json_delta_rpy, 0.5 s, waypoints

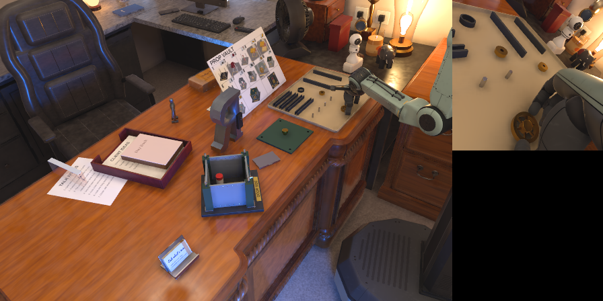R 389 -338 7, 1 -1 -100, 16 -99 1, 27, tips 21 24 133, 21 87 135, 8 52 87, -13 49 77. Base. Camera 272 1117 983, 35 -68 -65, -91 -40 -8

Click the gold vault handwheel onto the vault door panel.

{"arm": {"position": {"x": 0.5, "y": 0.9, "z": -4.2}, "rotation": {"roll": 0.4, "pitch": 0.4, "yaw": 0.0}, "grip": 0.20, "thumb": {"thumb_x": 1.8, "thumb_y": 3.3, "thumb_z": -3.7}, "index": {"index_x": 1.4, "index_y": -2.7, "index_z": -4.6}, "middle": {"middle_x": 0.0, "middle_y": -0.2, "middle_z": 2.9}, "ring": {"ring_x": 0.2, "ring_y": -0.6, "ring_z": 2.4}}}
